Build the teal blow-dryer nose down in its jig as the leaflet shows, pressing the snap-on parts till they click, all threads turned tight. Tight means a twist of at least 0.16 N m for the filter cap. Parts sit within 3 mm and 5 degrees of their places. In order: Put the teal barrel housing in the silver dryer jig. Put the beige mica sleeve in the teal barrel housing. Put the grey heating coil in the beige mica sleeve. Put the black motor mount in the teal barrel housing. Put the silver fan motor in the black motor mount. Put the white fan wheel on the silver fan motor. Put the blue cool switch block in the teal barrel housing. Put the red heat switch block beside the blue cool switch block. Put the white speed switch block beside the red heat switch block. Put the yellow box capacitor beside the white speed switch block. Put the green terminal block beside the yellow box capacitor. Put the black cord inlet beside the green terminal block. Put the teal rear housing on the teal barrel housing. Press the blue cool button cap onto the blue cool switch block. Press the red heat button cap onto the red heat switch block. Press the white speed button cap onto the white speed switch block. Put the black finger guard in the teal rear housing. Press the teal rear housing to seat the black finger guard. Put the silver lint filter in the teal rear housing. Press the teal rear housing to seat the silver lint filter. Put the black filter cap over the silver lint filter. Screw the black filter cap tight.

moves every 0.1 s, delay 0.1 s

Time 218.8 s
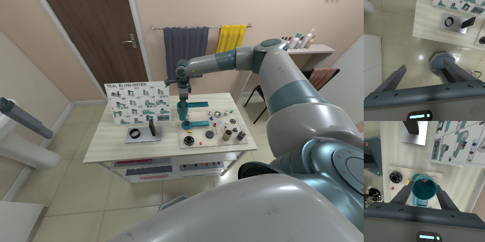C552 R498644383500600500492500600075e577551362 L382581290500600500591500541128e355489213 E476552

R470497438
R467498440e471500506
R465498441e464499505
R463498443
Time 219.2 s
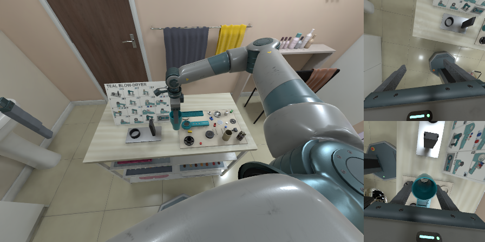C552 R486643363500600500492500600075e568551364 L382580290500600500591500541128e355489213 E476552

R461497444
R459497446
R458497447
R456498448e441503498
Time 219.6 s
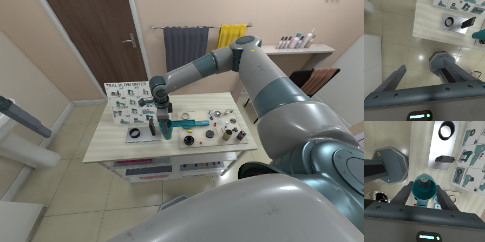C552 R473642344500600500492500600075e551551365 L382579290500600500591500541128e355489212 E476552

R454497450
R453497453
R454498457
R458498462
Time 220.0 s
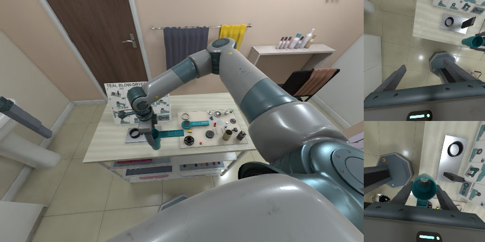C552 R456642328500600500492500600075e530552363 L382580290500600500591500541128e355489213 E476552

R468498471
R479498480
R490498489
hold
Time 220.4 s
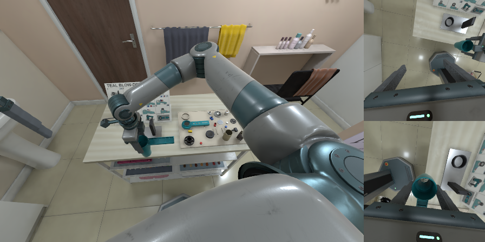C552 R447642320500600500492500600075e520554360 L382580290500600500591500541128e356489213 E476552

hold
hold
hold
hold
hold
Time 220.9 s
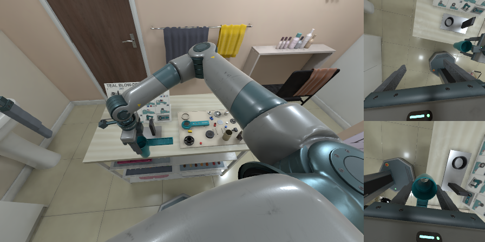C552 R447642320500600500492500600075e519554360 L382580290500600500591500541128e355489213 E476552

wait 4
R502499500
hold
hold
R498499505501499500500
R493499511
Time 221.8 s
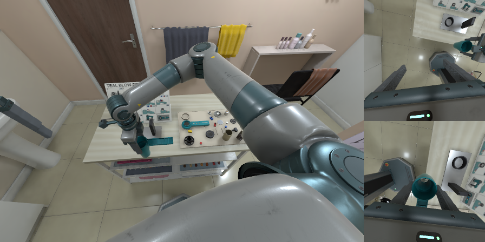C552 R447642320500600500492500600075e519554360 L382580290500600500591500541128e355489213 E476552

R485499523
R478498534e491498497
R471498544
R466497550
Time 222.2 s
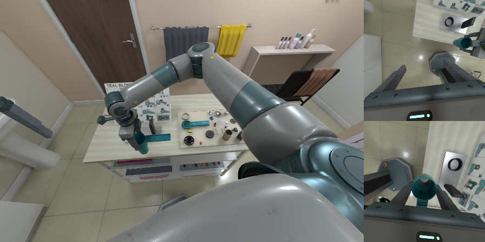C552 R441642328500600500491500600075e517553359 L382580290500600500591500541128e355489213 E476552

R463497552
R463498553
R465499552
R468502549
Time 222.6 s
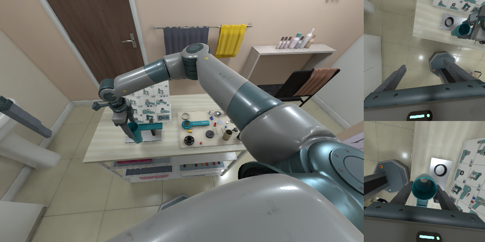C552 R428641346501600499491501600075e509555356 L382580290500600500591500541128e356489213 E476552

R473506541
R479511531
R488514519
R495514509
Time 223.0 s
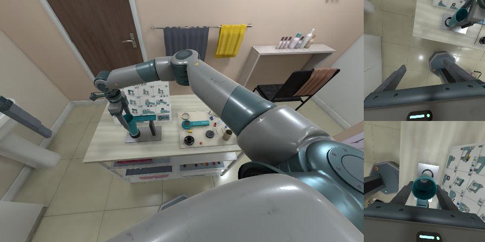C552 R419644360500600499491501600075e502559352 L382580290500600500591500541128e356489212 E476552

R499510502
hold
hold
hold
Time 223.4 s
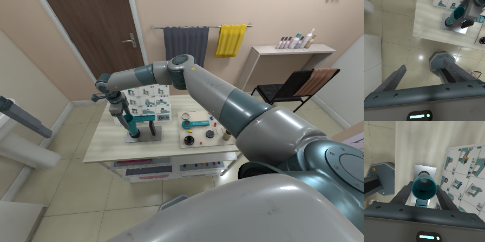C552 R418647361500600500491500600075e501561351 L383580290500600500591500541128e356489213 E476552

hold
R501501499500501500500
R501503499
R502505499
R502506499
R502506499
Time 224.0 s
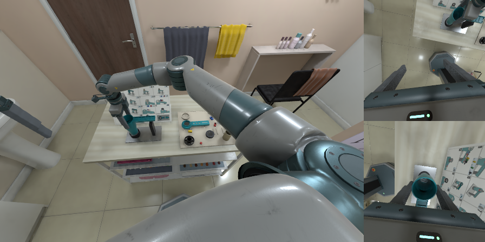C552 R418649361500600500492500600075e501562351 L383580290500600500591500541128e356489213 E476552

R501506499
R501506499
R502506499
R502506499
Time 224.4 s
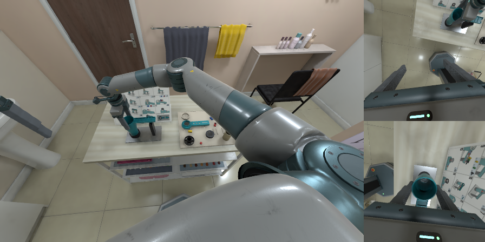C552 R418651361500600500492500600075e500563351 L382580290500600500591500541128e356489213 E476552

R502506500
R502506500
R501505500
R501505499
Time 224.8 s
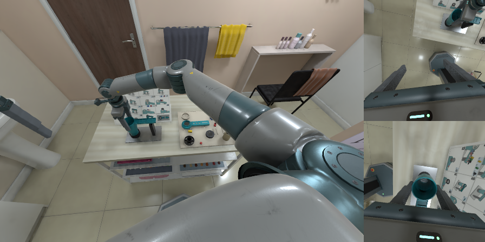C552 R418654361500600500492500600075e500565350 L382580290500600500591500541128e356489213 E476552

R501506499
R502506499
hold
R502498499
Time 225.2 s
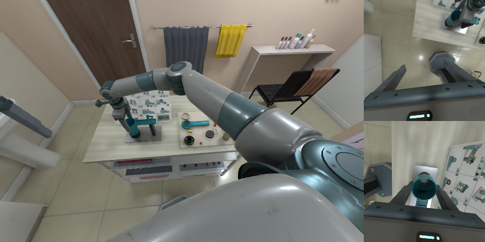C552 R418656361500600500492500600075e500566350 L382580290500600500591500541128e356489213 E476552

hold
hold
hold
hold
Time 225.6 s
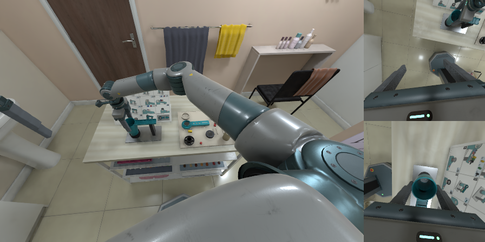C552 R418656361500600500492500600075e500566350 L383580290500600500591500541128e356489213 E476552

hold
R501499500500500500515
hold
hold
hold
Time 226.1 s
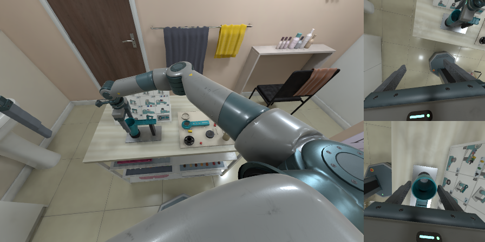C552 R418656362500600500492500600090e500566350 L382580290500600500591500541128e356489213 E476552

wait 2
R502493499
R502485499
R502472499
R503465499
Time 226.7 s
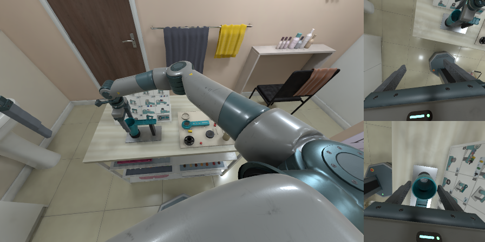C552 R418653361500600500492500600090e500564351 L383580290500600500591500541128e356489213 E476552

R511465499
R522472499500500500460
R539482498500500500460
R554490498499501500460
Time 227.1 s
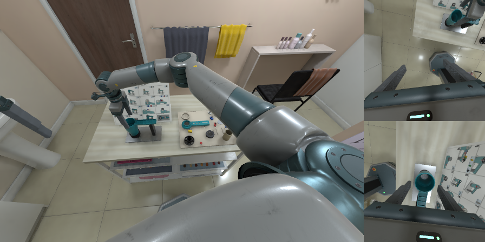C552 R422643361500600501492499600075e508557355 L383580290500600500591500541128e356489213 E476552

R565497497499501500460
R569502497499500500460
R570504496499500500479
R570505496
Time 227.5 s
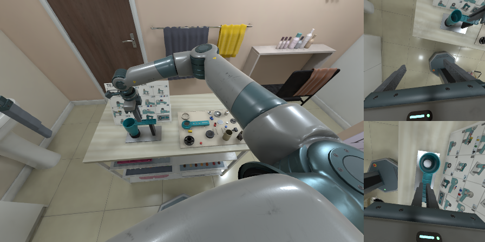C552 R442642360499600501492499600000e529555362 L382580290500600500591500541128e355489212 E476552

R570505496
R570506496e562497506
R570507497 Le500500504
R570508497
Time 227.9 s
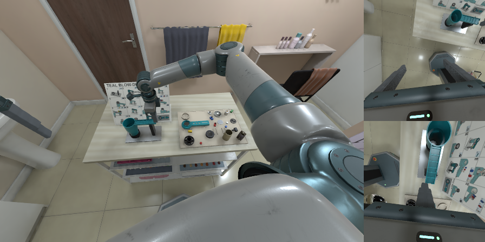C552 R466643360499600501492499600000e551553365 L382579290500600500591500541128e355489212 E476552

R570509497
R570511496
R569510496
R568509496
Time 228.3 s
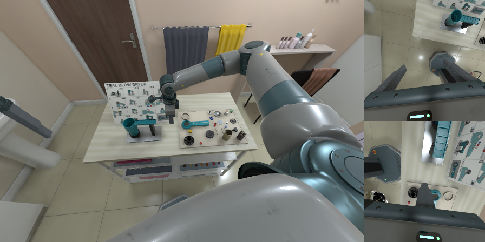C552 R489647359499600500493500600000e574554363 L382580290500600500591500541128e355489212 E476552

R569509497500500499500
R569509497
R568509496
R568509496e561500471
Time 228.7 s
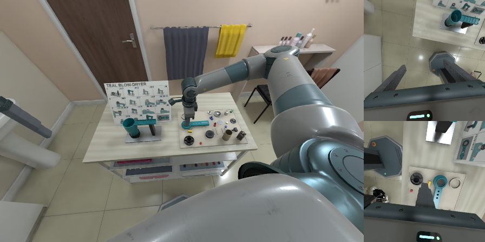C552 R512651358499600500492500600000e596556355 L382580290500600500591500541128e355489212 E476552

R568509496e559498468
R568509497
R568510496
R568509496
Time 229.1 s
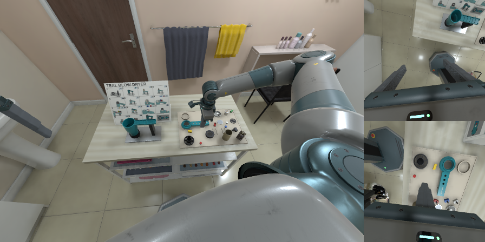C552 R535654357499600500492500600000e617555343 L382579290500600500591500541128e355489212 E476552

R568509496
R567509496
R563508497
R557507497
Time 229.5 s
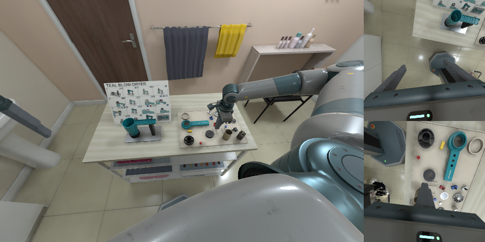C552 R559657356499600500492500600000e634556327 L382579290500600500591500541128e354489213 E476552

R544505498
R530504498
R516502499
R507500499
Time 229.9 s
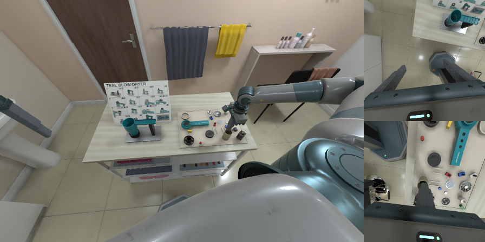C552 R573659356499600500492500600000e640556317 L382579291500600500591500541128e354489213 E476552

hold
hold
hold
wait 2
R498499498
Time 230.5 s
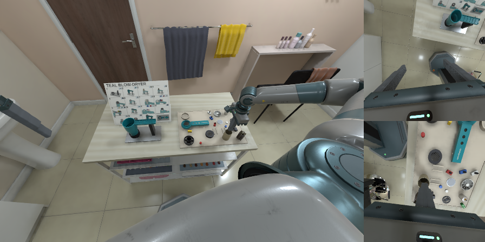C552 R574659356500600500492500600000e641556317 L382579290500600500591500541128e354489213 E476552

R497499498
hold
hold
hold
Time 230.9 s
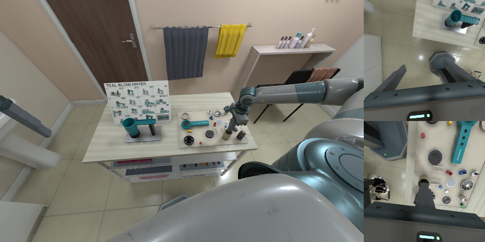C552 R573659356500600500492500600000e641556317 L382579290500600500591500541128e354489213 E476552

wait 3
R501504498
R501510497500499500500
R501519497e494501509
R500524497
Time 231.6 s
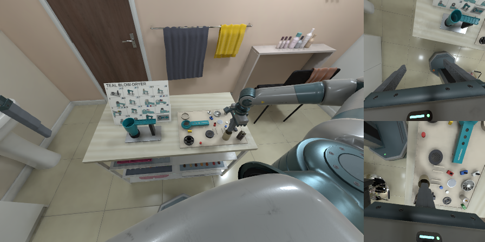C552 R574663355500600500492500600000e640556318 L382579291500600500591500541128e354489213 E476552

R500523498
R500519499
R500511499
hold
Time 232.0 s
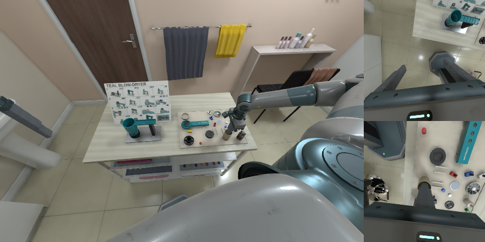C552 R574670355500600500492500600000e638558321 L382580290500600500591500541128e354489213 E476552

hold
hold
hold
R500499499500500500520
hold
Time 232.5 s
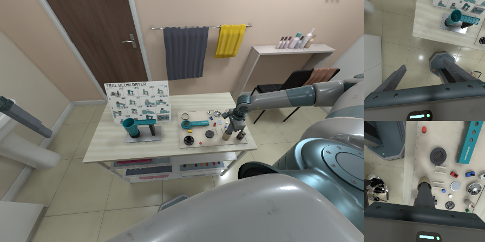C552 R574671355500600500492500600000e638558321 L382580290500600500591500541128e354489213 E476552

hold
hold
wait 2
R500492499
R499484499
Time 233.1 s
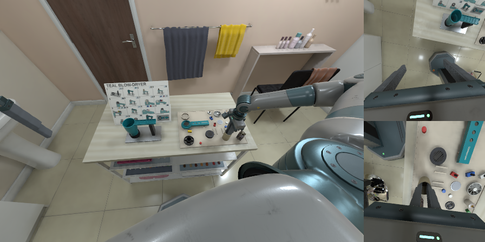C552 R574670355500600500492500600016e638558321 L382580290500600500591500541128e354489213 E476552

R496474499
R490468499
R473467500
R456469501
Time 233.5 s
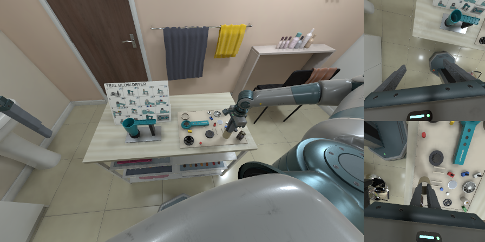C552 R571661355500600500492500600016e639556320 L382580290500600500591500541128e354489213 E476552

R441473502e466494543
R435477502
R432480502
R431480501
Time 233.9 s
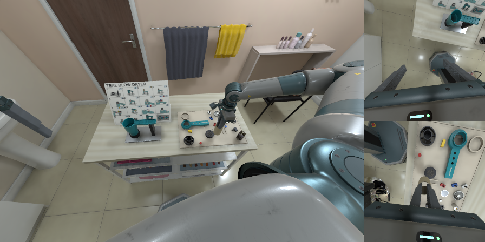C552 R550652356500600500492500600016e626554335 L382580291500600500591500541128e355489213 E476552

R431480500
R432480500e441494543
R432481501e438491540
R431481502
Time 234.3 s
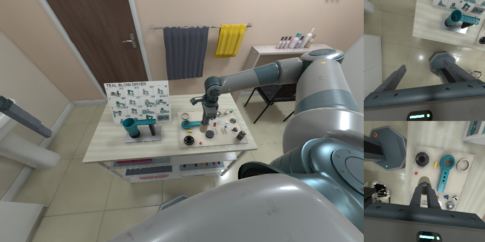C552 R526646357500600500492500600016e607552350 L382579290500600500591500541128e355489213 E476552

R431481502
R431481502
R432481501
R432480502e433490519
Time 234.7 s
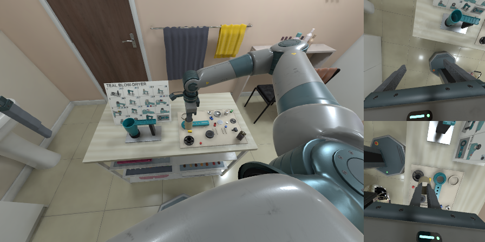C552 R506641358500600500492500600016e590551358 L382580290500600500591500541128e355489213 E476552

R432480502 Le500500503
R431480502
R431480502
R431484501
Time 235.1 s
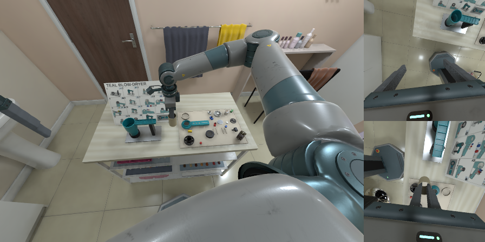C552 R479633359501600499492501600016e561545365 L382580290500600500591500541128e355489213 E476552

R431486502
R431488502
R431491502
R431493502
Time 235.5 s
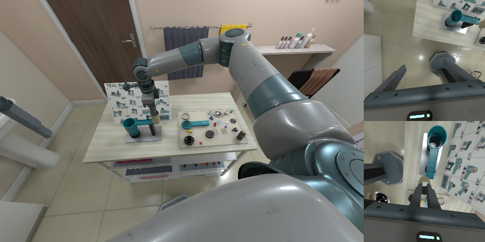C552 R455629360501600499492501600016e538545364 L382580290500600500591500541128e355489212 E476552

R431494502
R431495502
R436497502
R443501502
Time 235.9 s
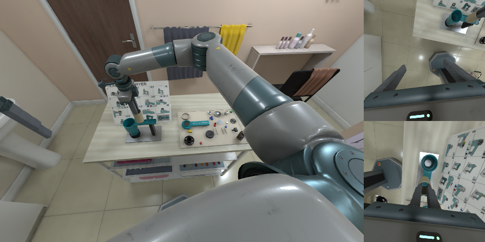C552 R434628361501600499492501600016e521546360 L382580290500600500591500541128e355489212 E476552

R455508502
R468515501
R483525501
R494533501
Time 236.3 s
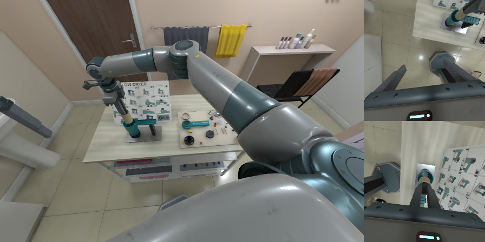C552 R418632361501600499492501600016e502551352 L383580290500600500591500541128e356489213 E476552

R500538501
R502539500
R502533499
R501525499
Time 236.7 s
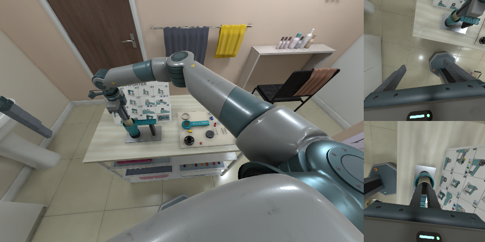C552 R417646361500600499491501600016e500559351 L383580290500600500591500541128e356489213 E476552

R501514500
hold
hold
hold
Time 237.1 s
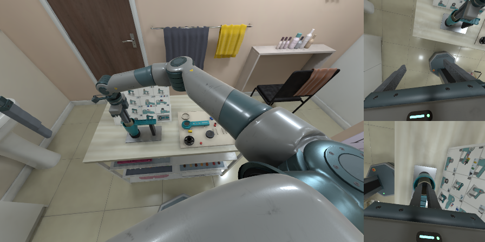C552 R417649361500600500492500600016e500562351 L382580290500600500591500541128e356489213 E476552

hold
hold
hold
R502499499
R503499499
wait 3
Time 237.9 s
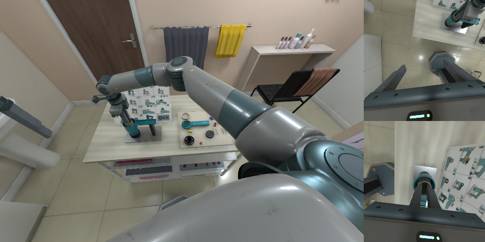C552 R418650361500600500492500600016e500562351 L382580290500600500591500541128e356489213 E476552

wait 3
R502504499500501500500
R502510499
R502518499
R501524499
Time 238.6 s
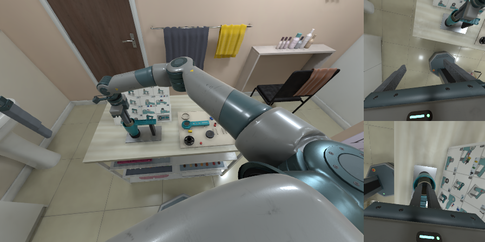C552 R418652361500600500492500600016e500564351 L382580290500600500591500541128e356489213 E476552

R501528499
R501528500
R501524499
R502518500
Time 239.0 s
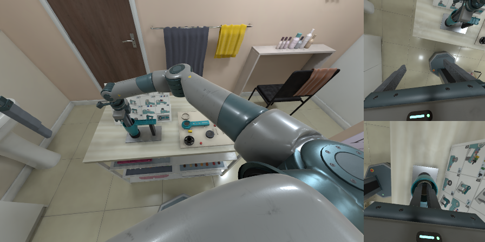C552 R418661361500600500492500600016e498570349 L382580290500600500591500541128e356489213 E476552

R502513499
R502510500
R501508499
R501507499
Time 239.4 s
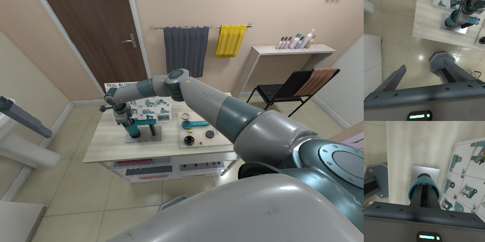C552 R418666362500600500492500600016e498573348 L383580290500600500591500541128e356489213 E476552

R501505499
R502502499
hold
hold
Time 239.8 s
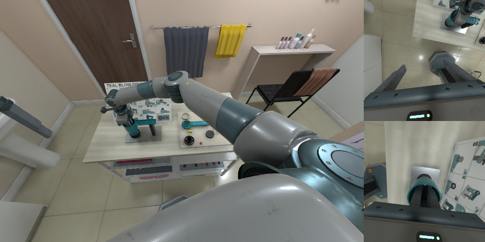C552 R417668362500600500492500600016e498573347 L382580290500600500591500541128e356489213 E476552

R502500499500500500493
hold
hold
R501498499500500500503
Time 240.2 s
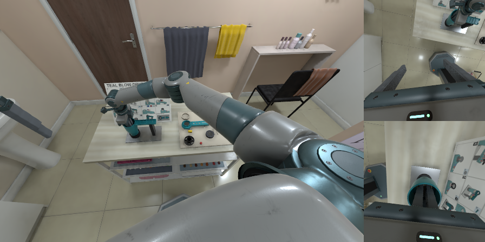C552 R418668361500600500492500600008e498574347 L382580290500600500591500541128e356489213 E476552

hold
hold
hold
hold
